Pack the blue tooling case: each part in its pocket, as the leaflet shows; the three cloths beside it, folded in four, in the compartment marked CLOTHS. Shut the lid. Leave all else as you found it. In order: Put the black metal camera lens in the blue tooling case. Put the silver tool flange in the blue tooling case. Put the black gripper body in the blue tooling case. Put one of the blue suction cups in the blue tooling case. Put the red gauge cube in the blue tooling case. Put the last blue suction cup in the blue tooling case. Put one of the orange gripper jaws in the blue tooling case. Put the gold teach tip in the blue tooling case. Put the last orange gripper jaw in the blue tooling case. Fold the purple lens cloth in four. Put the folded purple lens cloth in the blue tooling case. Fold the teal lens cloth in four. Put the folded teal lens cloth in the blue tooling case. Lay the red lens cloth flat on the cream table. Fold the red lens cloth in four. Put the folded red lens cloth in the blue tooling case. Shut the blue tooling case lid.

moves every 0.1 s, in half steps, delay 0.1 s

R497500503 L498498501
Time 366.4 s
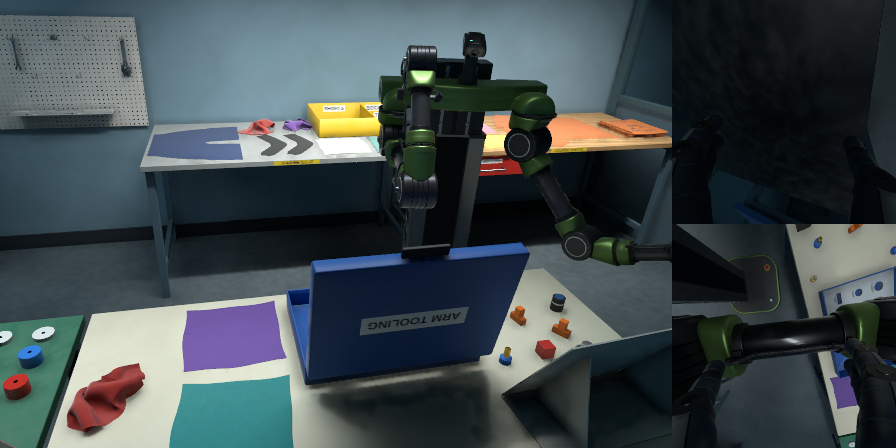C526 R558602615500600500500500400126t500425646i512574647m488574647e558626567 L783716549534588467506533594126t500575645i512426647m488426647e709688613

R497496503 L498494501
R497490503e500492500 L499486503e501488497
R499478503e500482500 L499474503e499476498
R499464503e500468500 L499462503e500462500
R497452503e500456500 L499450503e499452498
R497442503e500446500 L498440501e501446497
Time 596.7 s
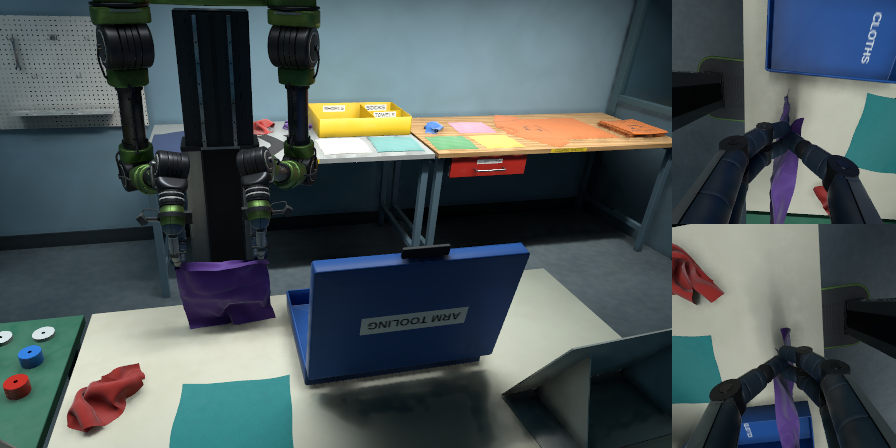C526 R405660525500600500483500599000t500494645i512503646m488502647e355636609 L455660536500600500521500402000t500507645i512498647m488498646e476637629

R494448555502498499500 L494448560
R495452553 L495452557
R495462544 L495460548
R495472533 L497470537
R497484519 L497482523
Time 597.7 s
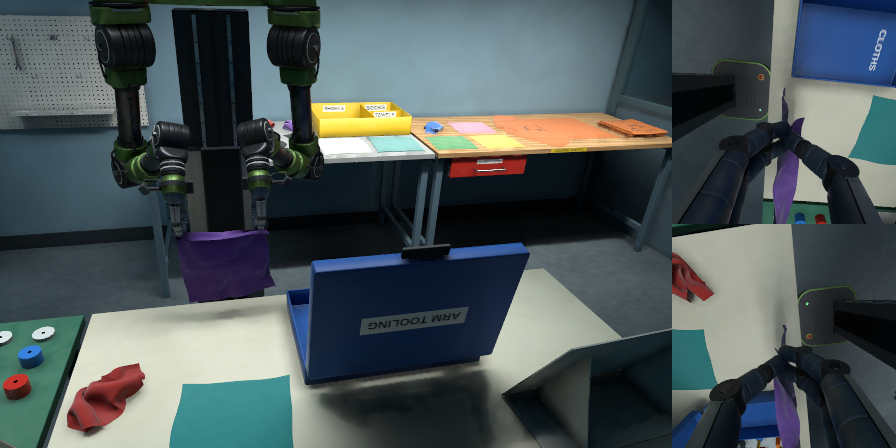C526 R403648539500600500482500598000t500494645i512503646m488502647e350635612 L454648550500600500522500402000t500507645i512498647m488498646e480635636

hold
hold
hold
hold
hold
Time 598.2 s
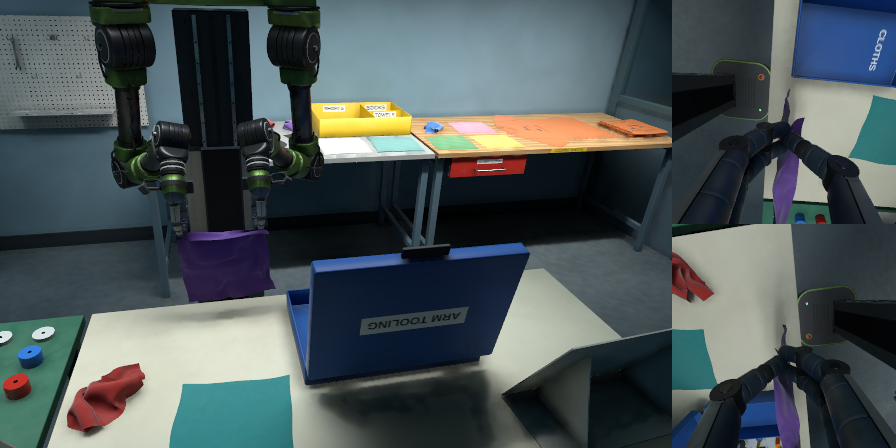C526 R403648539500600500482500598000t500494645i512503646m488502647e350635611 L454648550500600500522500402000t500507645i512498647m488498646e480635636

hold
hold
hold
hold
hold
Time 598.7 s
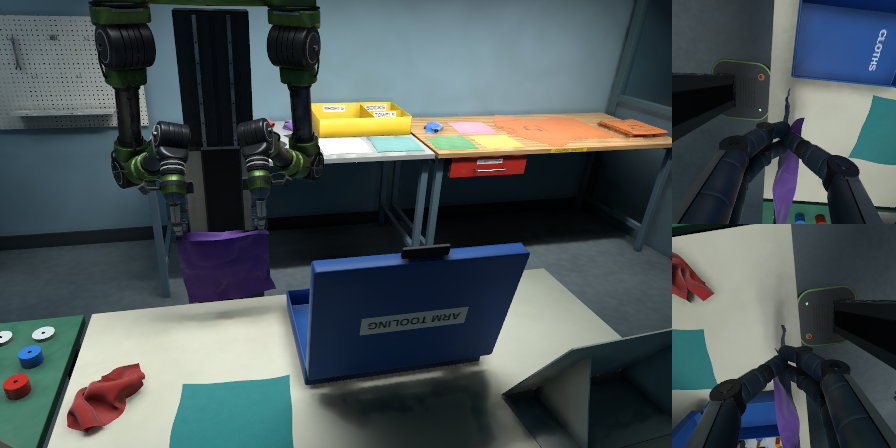C526 R403648539500600500482500598000t500494645i512503646m488502647e350635611 L454648550500600500522500402000t500507645i512498647m488498646e480635636

hold
hold
hold
hold
hold
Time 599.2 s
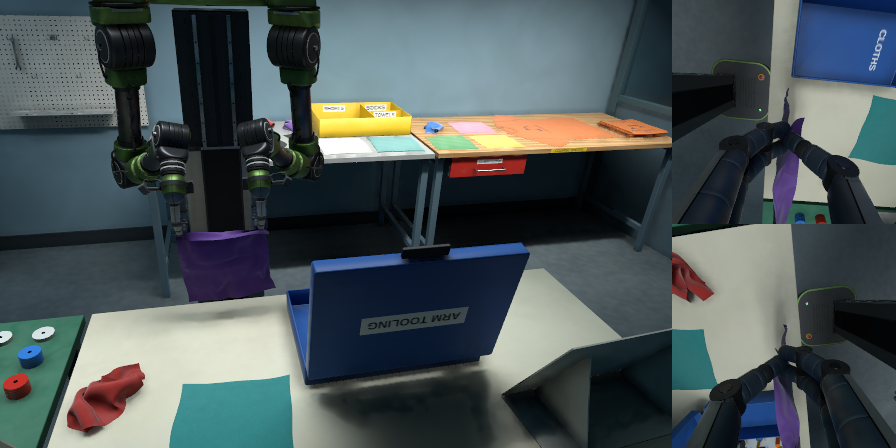C526 R403648539500600500482500598000t500494645i512503646m488502647e350635611 L454648550500600500522500402000t500507645i512498647m488498646e480635636

hold
hold
hold
R499502503
R499510503 L501510502
R499522503 L502522504
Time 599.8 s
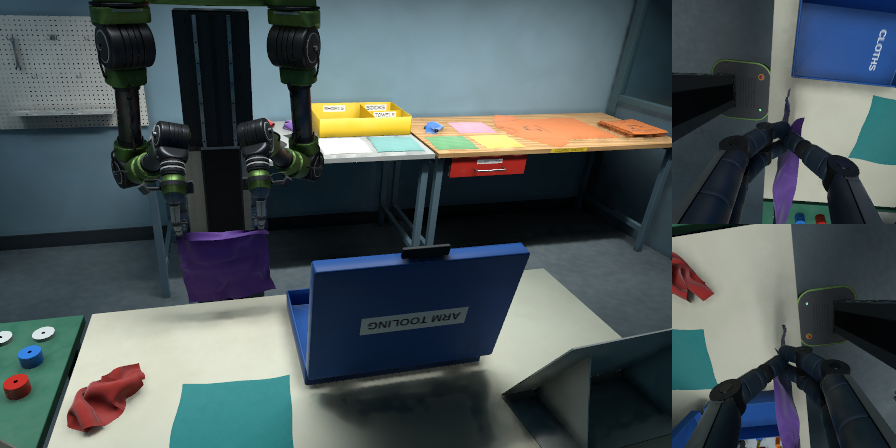C526 R403648539500600500482500598000t500494645i512503646m488502647e350635612 L454648550500600500522500402000t500507645i512498647m488498646e480635636

R500538500 L504540500
R502552495 L506552495
R505556482 L508556483
R507554471 L508554470
R508550459 L509550461
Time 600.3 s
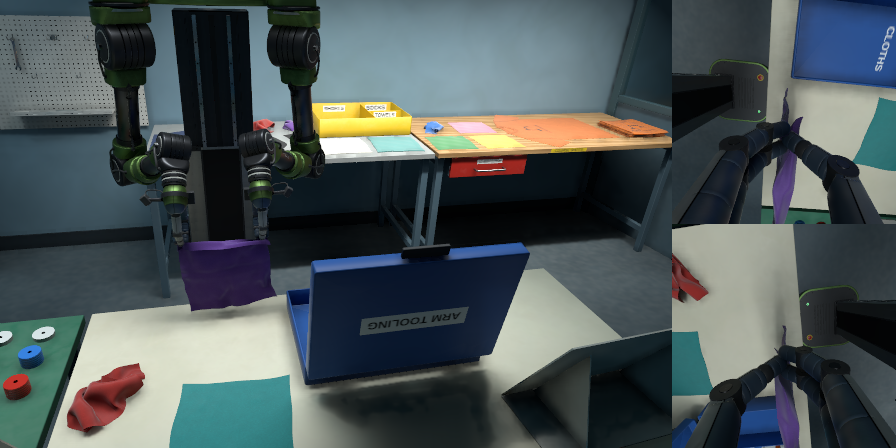C526 R404656538500600500482500598000t500494645i512503646m488502647e348634614 L455656549500600500522500402000t500507645i512498647m488498646e481635639

R508548455t500530480 L511548456
R510548454 L511546456
R511546456 L511546456
R511546456 L509546457
R509546457 L509546457
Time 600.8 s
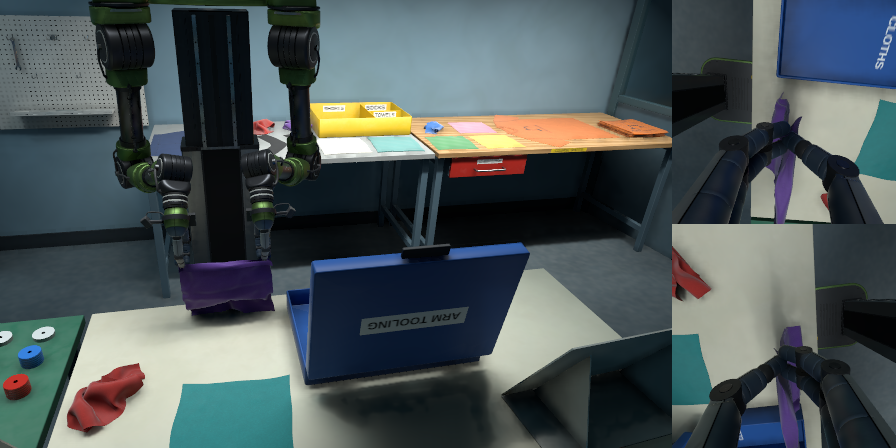C526 R406667528500600501482499598000t500494645i512503646m488502647e353635611 L457666540500600501522501402000t500507645i512498647m488498646e478636636

R509546457 L509546457
R509546457 L511546456
R511544456 L511546456
R511546456 L511546456
R511544456 L511546456
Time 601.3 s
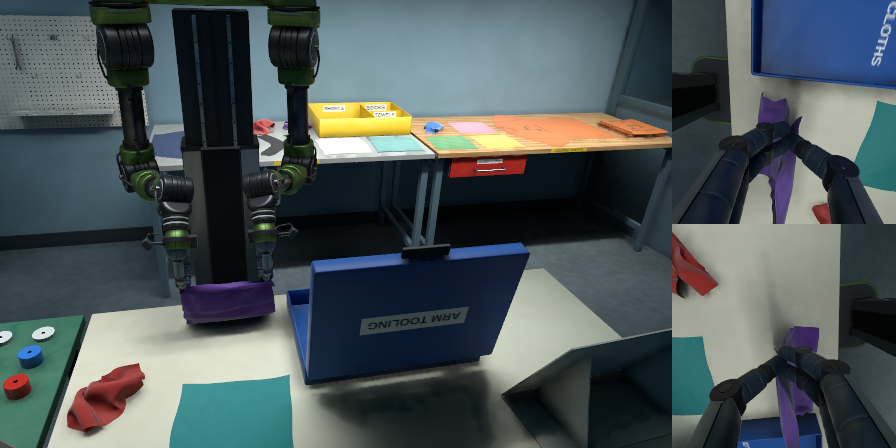C526 R408677519500600501482499598000t500494645i512503646m488502647e357636606 L459676530500600501522501402000t500507645i512498647m488498646e475637630

R509546457 L509546457
R509544457 L509544457
R509546457 L509544457
R509546457 L509544457
R509546457 L511546456
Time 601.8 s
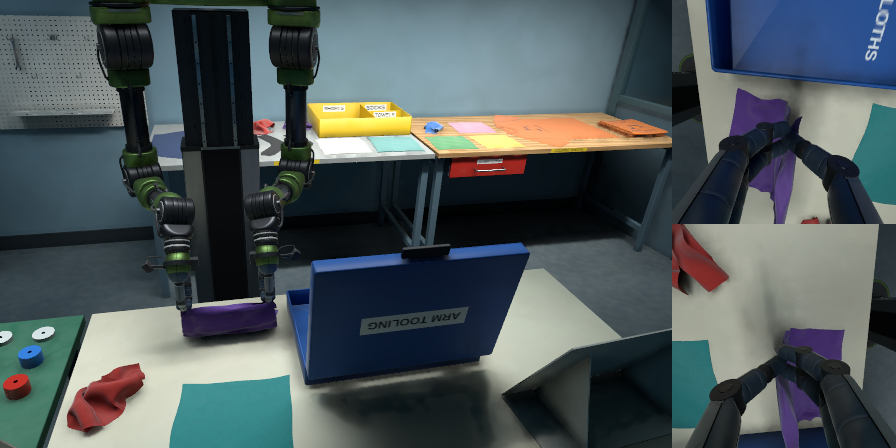C526 R410687509500600501482499598000t500494645i512503646m488502647e362637599 L461686520500600501522501402000t500507645i512498647m488498646e473637622

R509546457 L511546456
R511544456 L511546456
R511544456 L509546457
R511544456 L509544457
R511546456 L509544457
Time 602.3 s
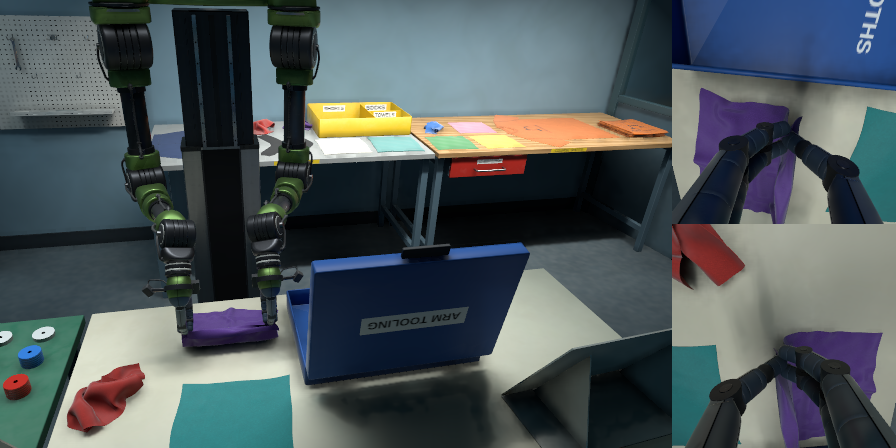C526 R412697499500600501482499598000t500494645i512503646m488502647e367637591 L464697510500600501522501402000t500507645i512498647m488498646e472637613

R509544457 L511544456
R509540452 L512542453
R509538452 L511538451
R510530458 L510530458
R508522468 L507522466
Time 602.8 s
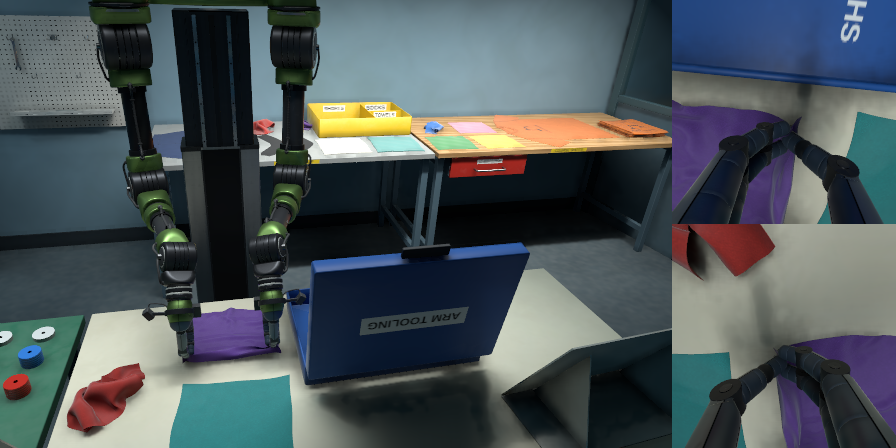C526 R415706489500600501482499598000t500494645i512503646m488502647e372636582 L466706500500600500522501402000t500507645i512498647m488498646e471636602

R504512480 L504512480
hold
hold
hold
hold
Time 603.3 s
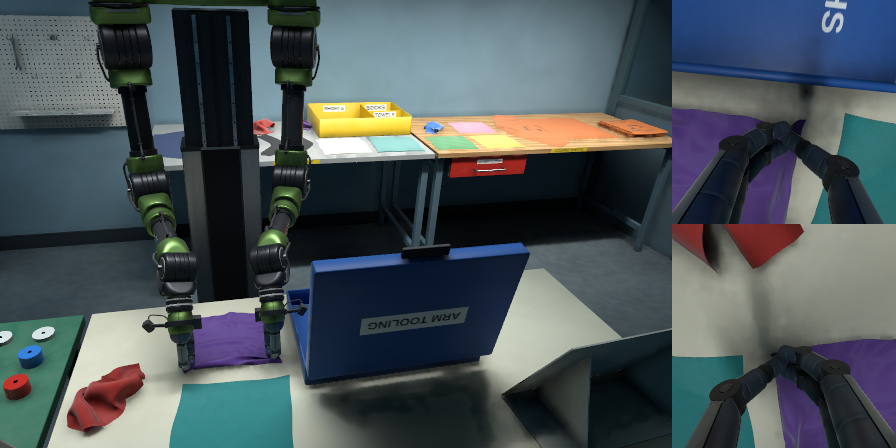C526 R416709484500600500482500598000t500494645i512503646m488502647e374635577 L467709496500600500522500402000t500507645i512498647m488498646e470635597

Rt500526483i500480488m500479488 Lt500474483i500521488m500521488
Rt500510493i500495495m500495495 Lt500489493i500506495m500505495
Rt500491499i500512499m500512499 Lt500508499i500488499m500487499
Rt500483501i500518500m500517500 Lt500515501i500483500m500483500
Rt500481502i500519501m500519501 Lt500518502i500481501m500481501
Rt500489501i500511501m500512501 Lt500511501i500488501m500489501
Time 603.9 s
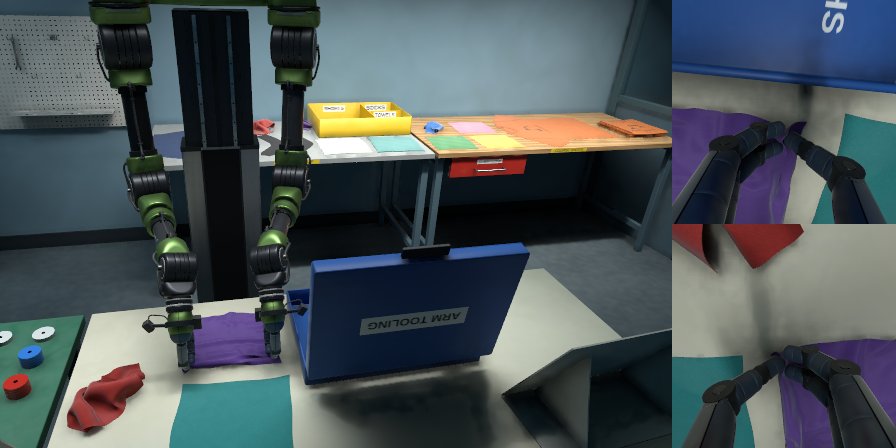C526 R416709484500600500482500598007t500488644i512511645m488511645e374635577 L467709496500600500522500402006t500512644i512489646m488489645e471635597

Rt500497501i500504501m500505501 Lt500504500i500495500
hold
Rt500501500i500499500m500499500 Lt500499500i500501500
Lm500501500
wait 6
R501488502t500493500i500506500m500507500 L499488503t500507500i500493500m500493500
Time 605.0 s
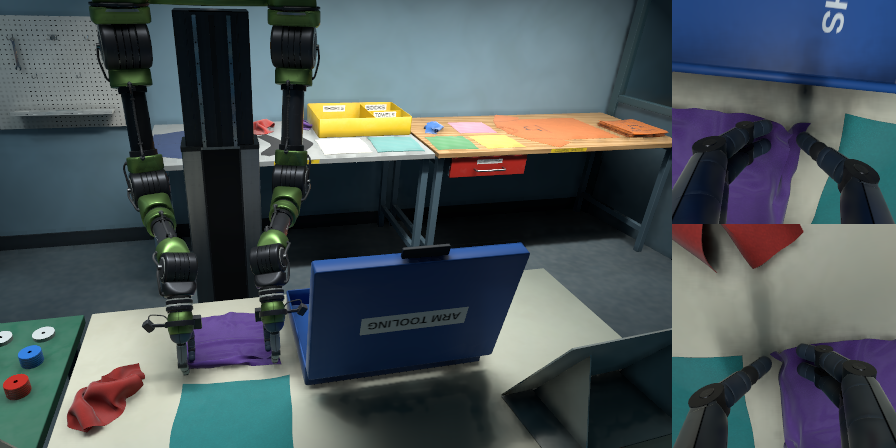C526 R416709484500600500482500598027t500478645i512522646m488521647e374635577 L467709496500600500522500402026t500522645i512479646m488479646e471635597

R501478502 L499478503
R499462503 L499464503
R497452508m500502500 L499454507
R493448527 L494448527
R488448551500498500500 L490446551
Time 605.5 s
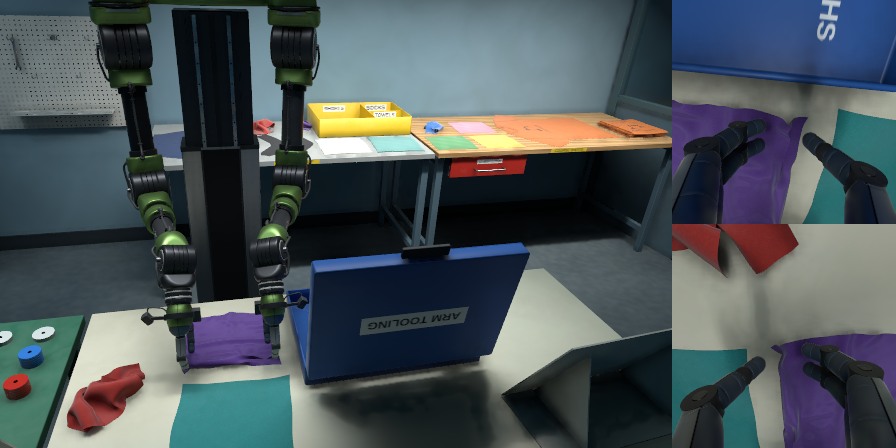C526 R415703485500600500482500598040t500471645i512527646m488528647e373635578 L467703496500600500522500402040t500529645i512472647m488472646e471635599

R482454578 L485454579
R478460593 L483460595
R478470593500498500500 L483470595
R479476581 L487476583
R486482561501498502500 L488482562
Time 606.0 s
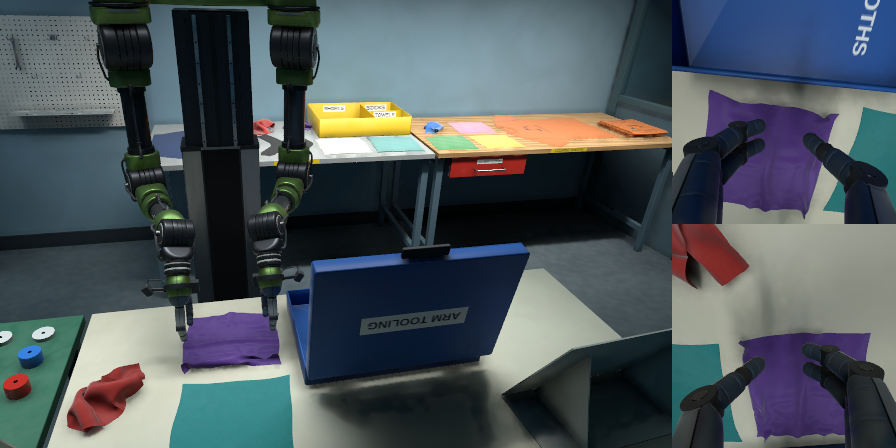C526 R412695501501600500481501598040t500471645i512527646m488528647e366637592 L464694513500600500522500402040t500529645i512472647m488472646e472637614

R490488542 L493488543
R495494522 L495494524
hold
hold
hold
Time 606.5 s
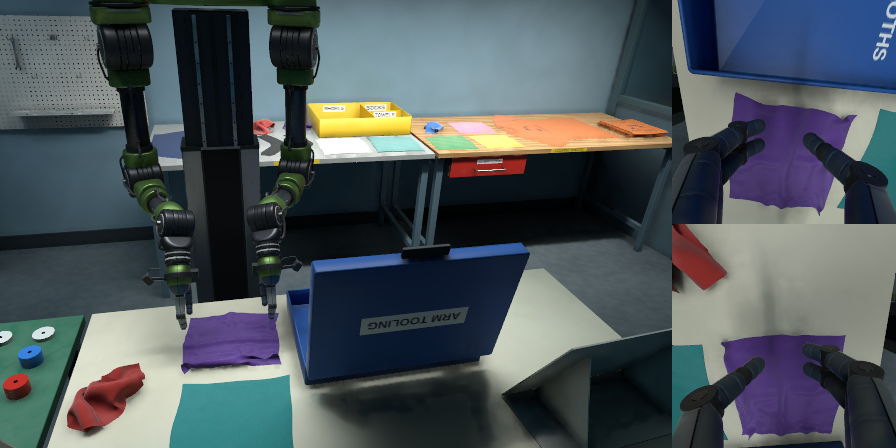C526 R410693508500600500480500598040t500471645i512527646m488528647e362637599 L463693520500600500522500402040t500529645i512472647m488472646e473637622

R503504501 L500506496500502500500
R506512499500502500500 L501516488500504500500
R513528494500504500500 L500530476500506500500
R516542491500508500500 L501544469500508500500
R517554490500508500500 L501552469500510500500
R515558493 L501556473500508500500
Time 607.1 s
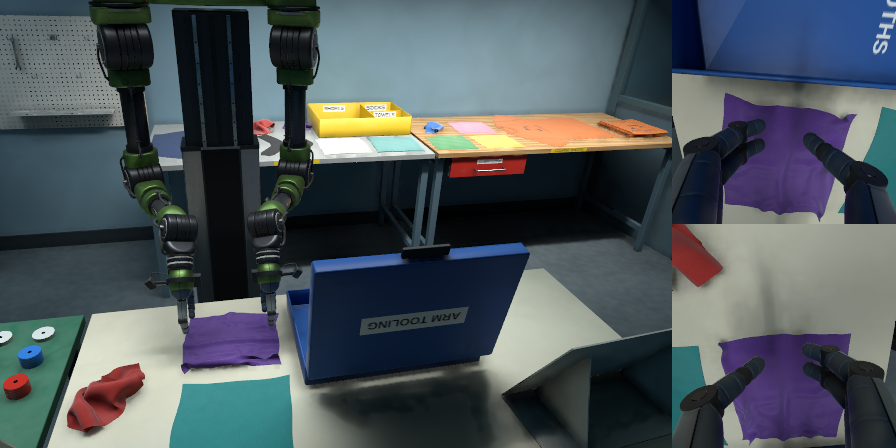C526 R411697507500600500482500598040t500471645i512527646m488528647e363637598 L463697516500600500519500402040t500529645i512472647m488472646e472637619

R509554496500504500500 L501550487
R504546498502502499500 L499544494500502500500
R501534502 L500532500
R499524503 L501524502
R499516503 L501518502500500500500
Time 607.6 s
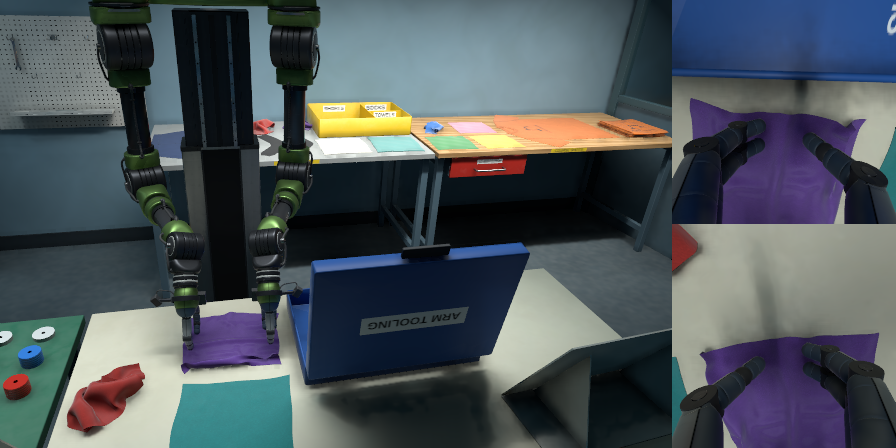C526 R413708506500600501485499599040t500471645i512527646m488528647e365637594 L463708513500600501515501401040t500529645i512472647m488472646e472637614

R498514501 L501514502
R500508500 L498508501
hold
L499502503
hold
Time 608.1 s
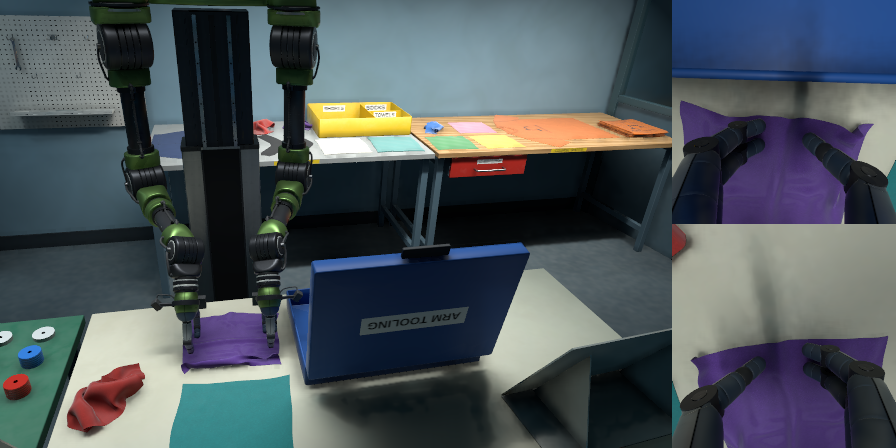C526 R413710506500600501485499599040t500471645i512528646m488528647e365637594 L463710513500600501515501401040t500529645i512472647m488472646e472637614

hold
Rt500504500i500495500m500495500 Lt500496500i500505500m500505500
hold
Rt500504500m500495500 Lt500496500
Rt500504500i500495500m500495500 Lt500496500i500505500m500505500
Rt500504500m500495500 Lt500496500i500505500
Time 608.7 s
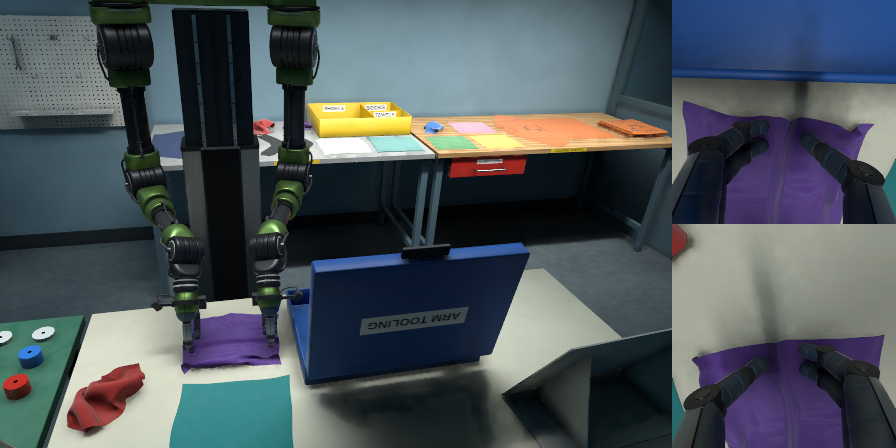C526 R413710505500600501485499599032t500475645i512523646m488523647e366637594 L463710512500600501515501401032t500525645i512476646m488477646e472637614

Rt500504500i500496500m500495500 Lt500496500m500504500
Rt500504500i500496500m500495500 Lt500496500i500505500m500505500
Rt500504500i500496500m500495500 Lt500496500i500505500
Rt500504500i500496500m500495500 Lt500496500m500505500
Rt500504500i500496500m500495500 Lt500496500i500505500m500505500
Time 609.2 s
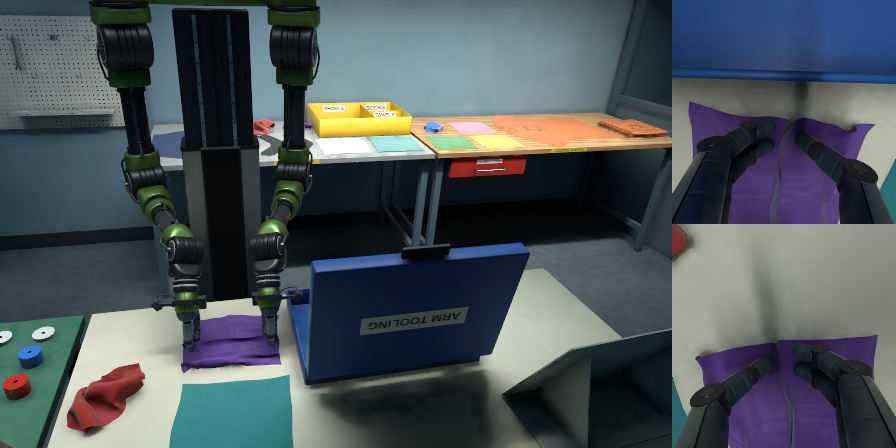C526 R414710506500600501485499599021t500480645i512518646m488517647e366637594 L463710513500600501515501401020t500520645i512483646m488483646e472637614

Rt500504500i500496500m500495500 Lt500496500i500504500m500505500
Rt500504500i500496500m500495500 Lt500496500i500504500m500505500
Rt500504500i500496500m500495500 Lt500496500i500504500m500505500
Rt500504500i500496500m500495500 Lt500496500i500504500m500505500
Rt500504500i500496500m500495500 Lt500496500i500504500m500505500
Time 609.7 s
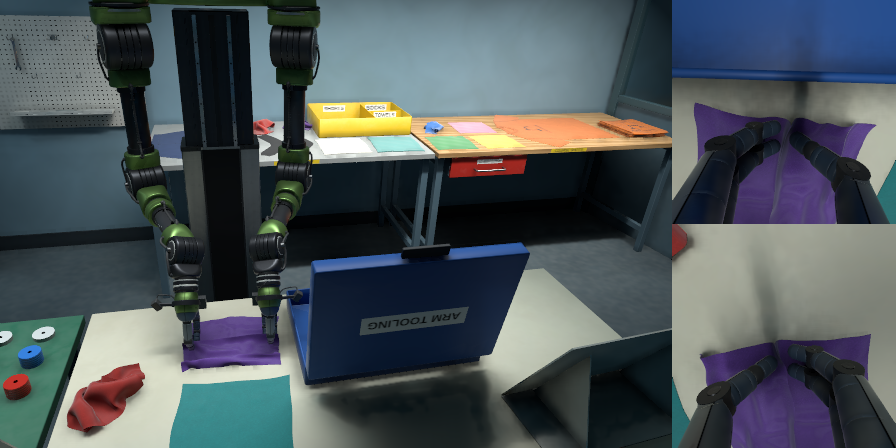C526 R414710506500600501485499599010t500485645i512512646m488510647e366637594 L463710513500600501515501401007t500514645i512489646m488490647e472637614

Rt500505500i500495500m500495500 Lt500496500i500504500m500505500
Rt500505500i500495500m500495500 Lt500496500i500504500m500505500
Rt500505500i500495500m500494500 Lt500496500i500504500m500505500
Rt500506500i500495500m500494500 Lt500496500i500505500m500505500
Rt500506500i500495500 Lt500497500i500505500
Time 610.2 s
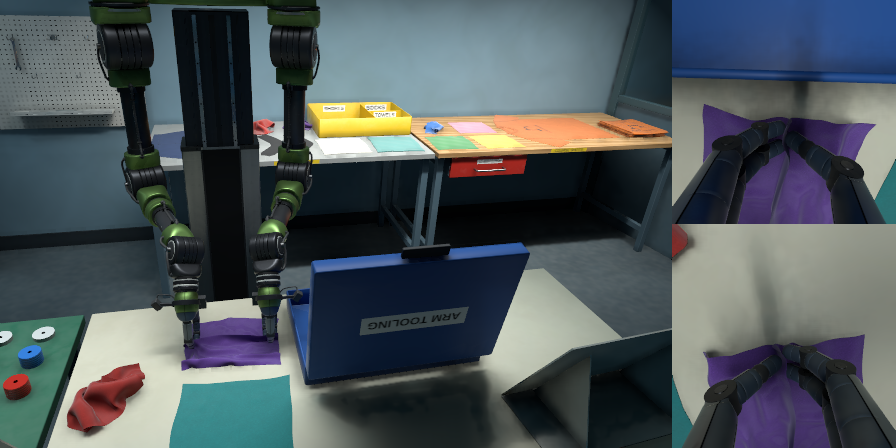C526 R414710506500600501485499599000t500490646i512507647m488504647e366637594 L463710513500600501515501401000t500510646i512493647m488495647e472637613

Rt500506499i500494499m500498499 Lt500500499i500506500m500502499
Rt500508497i500494498m500493497 Lt500492497i500506497m500507497
Rt500520489i500485492m500483491 Lt500480490i500514492m500516492
Rt500529482i500477487m500475486 Lt500470482i500521487m500524486
Rt500531479i500475485m500473484 Lt500470480i500523486m500525485
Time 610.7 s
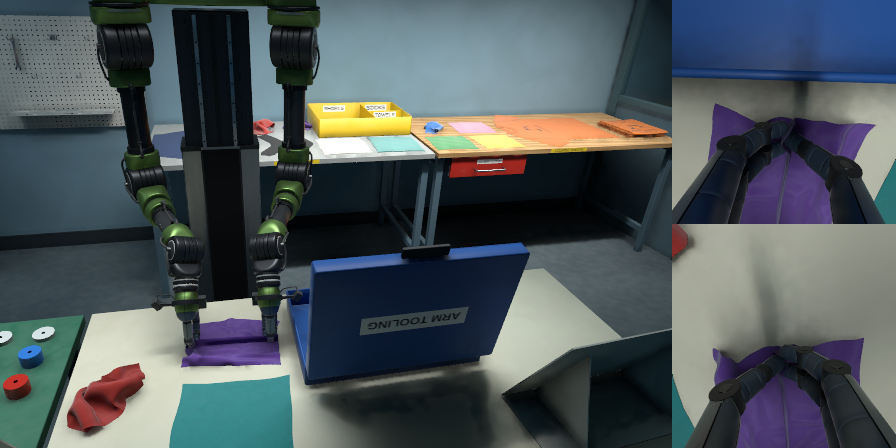C526 R414710506500600501485499599000t500493646i512504647m488503647e366637594 L463710513500600501515501401000t500509645i512496646m488498647e472637613

Ri500476486 Lt500470481
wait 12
R499494503 L501492502
R498482501 L502480504
R500466500500498500500 L502464504500498500500
R499456498 L502454504
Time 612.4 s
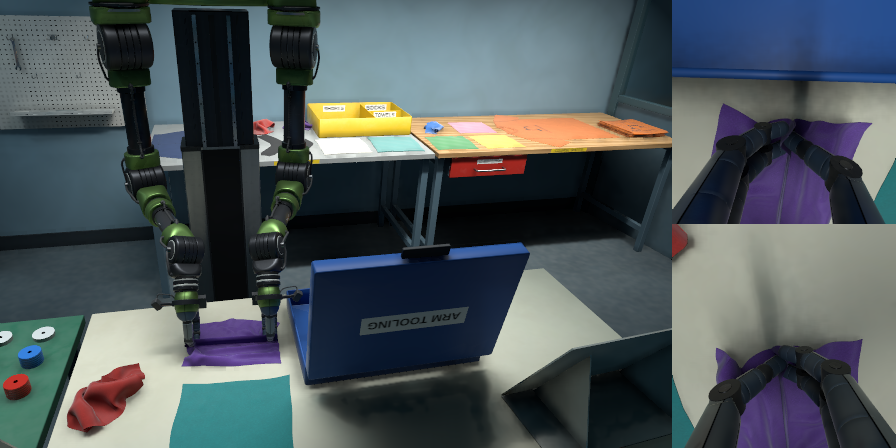C526 R414709506500600501485499599000t500494645i512503646m488503647e365637594 L463709513500600501515501401000t500508645i512496646m488499646e472637614

R500450500498498501500 L500450504
R499450498498498501500 L500450504499498498500
R499450498 L502450504
R499450498500496500500 L501450502500496500500
R501450497 L501450502500496500500
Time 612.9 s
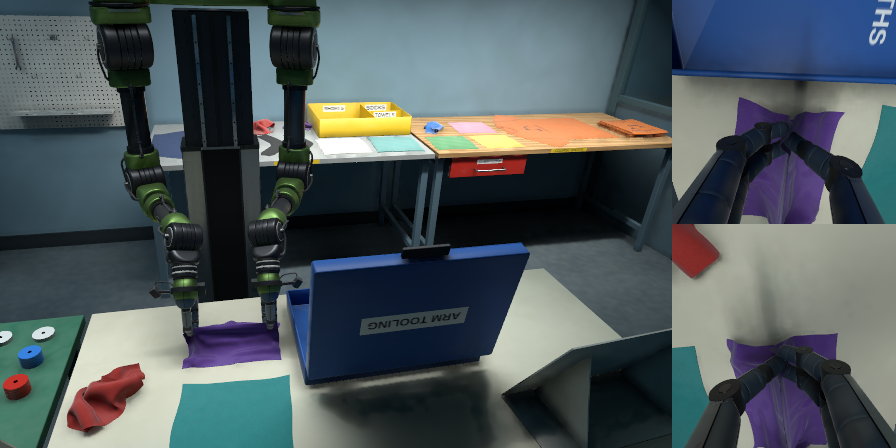C526 R414699505500600500483500599000t500494645i512503646m488503647e365637595 L463698513500600501516500401000t500508645i512496646m488499646e472637616

R502450495498496501500 L502450504498494501500
R507450490496496502500 L503448507500490500500
R511452486495494502500 L507448510500484500500
R515456480494492505500 L508454512500480500500
R521458473492490506500 L508460514500476500500
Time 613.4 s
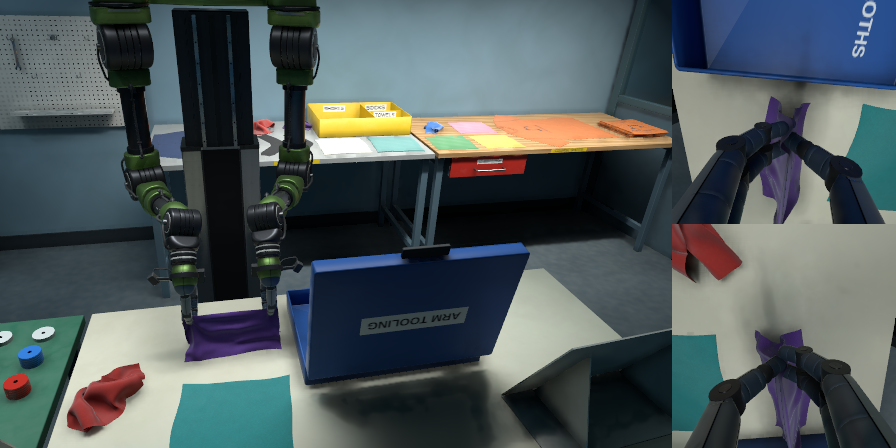C526 R415689503499600499481501598000t500494645i512503646m488503647e365637594 L463689514500600500522500402000t500508645i512496646m488499646e472637617

R526460469491488509500 L508466514500474500500
R527464468489486509500 L509468516500470500500
R529468467489486509500 L510470517499466498500
R530476469488486508500t500529481 L509472520499462498500m500523486
R534480467486484508500 L507480516502468499500
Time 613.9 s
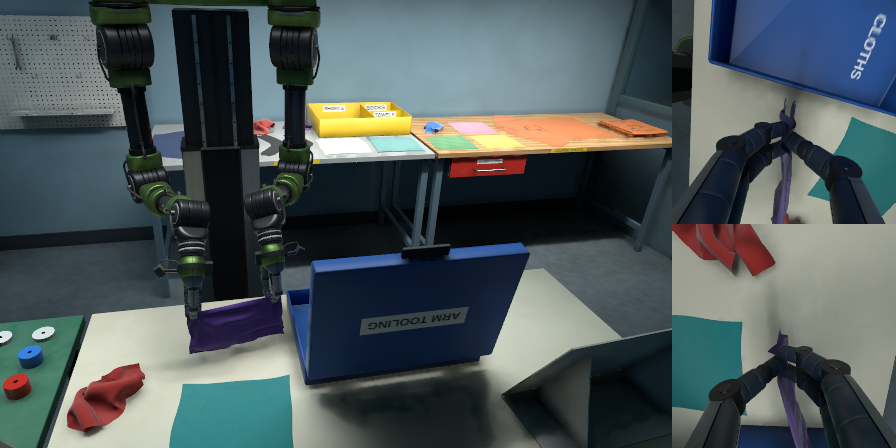C526 R420681496494599492472506596000t500494645i512503646m488503647e369637589 L465681517500600500541500409000t500508645i512496646m488499646e472637617

R536486468486482508500 L506486513502474499500t500471482
R534488469487484506500 L508492512502474499500
R531492475489486505500 L510492513500466500500
R526494480491488504500 L511494515500460500500
R523496483491490504500 L512494517500460500500
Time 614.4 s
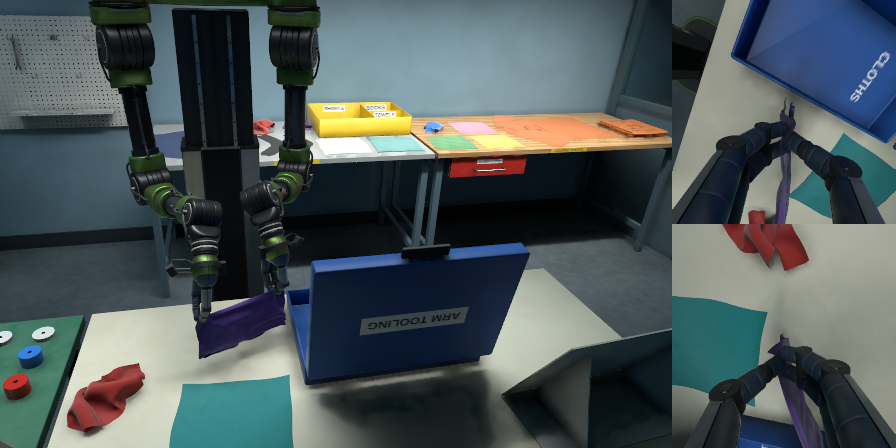C526 R427678490490598482461513591000t500494645i512502646m488503647e374636584 L467678519500600500561500420000t500508645i512497646m488499646e472637617

R520498487493492503500 L509498516502466499500
R519498485493492503500 L510498513502472499500
R527500481491490504500 L507500510502482499500
R535500476486488504500 L506500508502488499500
R535500476486488504500
